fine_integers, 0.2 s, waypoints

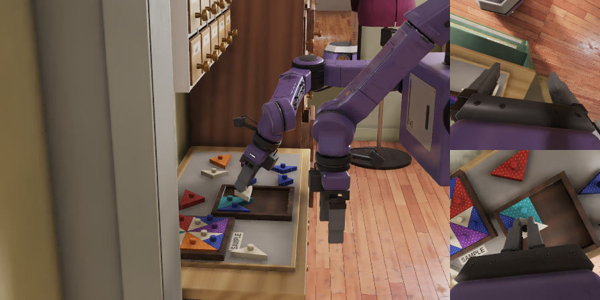R 551 -46 83, 41 -21 -89, -46 -89 0, 15. L 390 310 124, 0 0 -100, 0 100 0, 94. Base. Camera 612 1492 666, -1 -95 -31, -100 2 -2
55115,-4624,8265,28655,-6935,7055,1468,38981,31031,12441,-8,31404,-6,9400,0,0,0

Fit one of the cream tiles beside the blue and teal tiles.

54509,-3939,7456,28628,-7049,6911,1296,38983,30972,12441,-7,31404,-3,9400,9,0,-1
